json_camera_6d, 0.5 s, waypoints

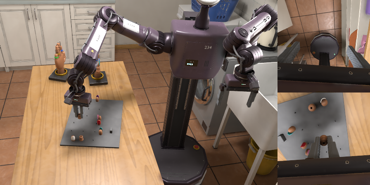R -276 104 1269, -6 81 59, -98 -15 11, 16. L 376 41 1073, -6 80 59, -100 -5 -3, 110. Base. Camera 1829, 6 -81 -59
{"right": {"position": [-0.276, 0.104, 1.269], "rotation": [-0.179, 0.572, -0.800, -0.982, -0.152, 0.112], "gripper": 0.016}, "left": {"position": [0.376, 0.041, 1.073], "rotation": [-0.002, 0.592, -0.806, -0.998, -0.046, -0.031], "gripper": 0.110}, "base": [0.000, 0.000, 0.000]}

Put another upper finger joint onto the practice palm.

{"right": {"position": [-0.383, -0.029, 1.372], "rotation": [-0.180, 0.574, -0.799, -0.982, -0.154, 0.110], "gripper": 0.000}, "left": {"position": [0.376, 0.042, 1.072], "rotation": [-0.002, 0.593, -0.805, -0.998, -0.046, -0.032], "gripper": 0.110}, "base": [0.000, 0.000, 0.000]}
